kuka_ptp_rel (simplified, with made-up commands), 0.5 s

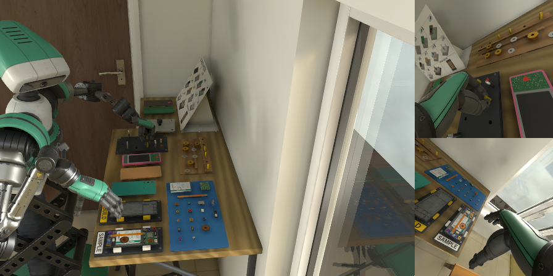R joints -4 46 61 135 72 -109 5, 322 -435 1029, 0 0 -100, 100 0 0, 96, tips 15 -12 123, 21 106 124, 4 106 125, -13 107 122, -28 104 102. L joints 62 59 -61 131 37 -98 86, 459 202 891, 0 0 -100, -91 -42 0, 0, tips 15 -38 124, 17 -55 125, 6 -45 62, -10 -43 56, -22 -42 51. Torso joints 219. Base. Camera 495 -1339 1761, 13 87 -48, 99 -14 3

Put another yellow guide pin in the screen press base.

L: PTP_REL {A1 -1.33, A2 0.08, A3 -0.92, A4 -0.11, A5 -1.69, A6 1.09, A7 0.67}
L: SET_thumb({thumb_x -0.1, thumb_y 0.1, thumb_z 0.8})
